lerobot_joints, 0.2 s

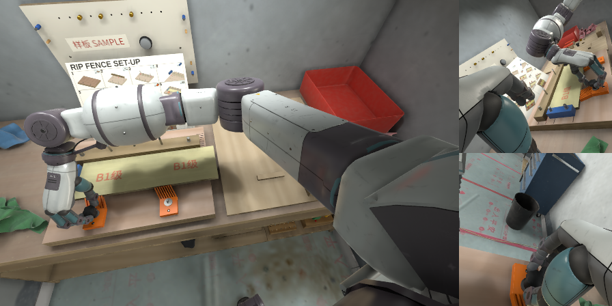R joints 84 8 -85 84 103 -76 -71, 520 235 88, 0 0 -100, -79 61 0, 23, tips 22 36 153, 34 79 155, 9 79 154. L joints 84 77 -74 79 144 -74 -87, 636 513 240, 9 -34 -94, -22 91 -35, 119, tips 21 14 152, 30 -130 154, 6 -130 154. Torso joints 528. Base. Head -27 54. Camera 144 -31 654, 53 -27 -81, -46 -89 0
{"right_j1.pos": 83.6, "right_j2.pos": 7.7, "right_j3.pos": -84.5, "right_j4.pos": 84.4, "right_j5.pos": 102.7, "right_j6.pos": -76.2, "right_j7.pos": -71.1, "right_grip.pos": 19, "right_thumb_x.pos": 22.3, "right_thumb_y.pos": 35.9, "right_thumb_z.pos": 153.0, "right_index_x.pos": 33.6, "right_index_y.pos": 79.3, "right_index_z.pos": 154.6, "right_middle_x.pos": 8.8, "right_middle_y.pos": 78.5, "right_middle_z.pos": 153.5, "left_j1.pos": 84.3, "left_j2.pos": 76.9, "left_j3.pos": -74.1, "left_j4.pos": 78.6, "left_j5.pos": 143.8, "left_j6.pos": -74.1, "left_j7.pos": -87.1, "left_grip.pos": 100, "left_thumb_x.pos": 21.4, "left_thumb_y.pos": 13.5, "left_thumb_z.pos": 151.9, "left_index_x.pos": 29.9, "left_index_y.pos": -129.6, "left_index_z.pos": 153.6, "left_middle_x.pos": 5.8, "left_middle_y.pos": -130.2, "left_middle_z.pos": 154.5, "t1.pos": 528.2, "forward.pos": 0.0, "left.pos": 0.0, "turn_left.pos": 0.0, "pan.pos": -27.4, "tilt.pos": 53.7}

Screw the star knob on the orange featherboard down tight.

{"right_j1.pos": 83.0, "right_j2.pos": 12.5, "right_j3.pos": -85.1, "right_j4.pos": 91.9, "right_j5.pos": 94.9, "right_j6.pos": -64.4, "right_j7.pos": -48.4, "right_grip.pos": 5, "right_thumb_x.pos": 24.8, "right_thumb_y.pos": 69.4, "right_thumb_z.pos": 140.2, "right_index_x.pos": 31.9, "right_index_y.pos": 63.9, "right_index_z.pos": 149.0, "right_middle_x.pos": 7.8, "right_middle_y.pos": 65.5, "right_middle_z.pos": 148.5, "left_j1.pos": 84.2, "left_j2.pos": 76.9, "left_j3.pos": -74.1, "left_j4.pos": 78.6, "left_j5.pos": 143.9, "left_j6.pos": -74.1, "left_j7.pos": -87.2, "left_grip.pos": 100, "left_thumb_x.pos": 21.4, "left_thumb_y.pos": 13.5, "left_thumb_z.pos": 151.9, "left_index_x.pos": 29.9, "left_index_y.pos": -129.6, "left_index_z.pos": 153.6, "left_middle_x.pos": 5.8, "left_middle_y.pos": -130.1, "left_middle_z.pos": 154.5, "t1.pos": 528.3, "forward.pos": 0.0, "left.pos": 0.2, "turn_left.pos": 0.0, "pan.pos": -27.3, "tilt.pos": 53.7}
